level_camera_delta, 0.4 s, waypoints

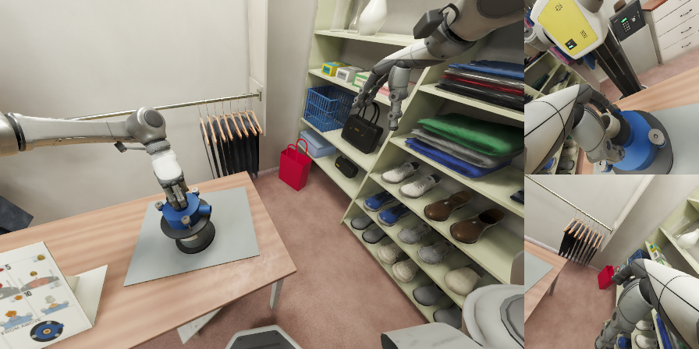R 261 172 399, 0 100 0, -13 0 99, 104, tips 9 -10 133, 25 112 135, 7 113 135, -11 113 131. L -280 437 367, -1 100 0, -59 -1 80, 65, tips 12 -10 133, 26 -92 135, 7 -92 135, -11 -44 71. Base. Camera 699, 0 68 73, 100 0 0

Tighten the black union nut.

R499500499500500500500 L500500500500429498501t500500500i500501500m500500500r500500499 B500500500
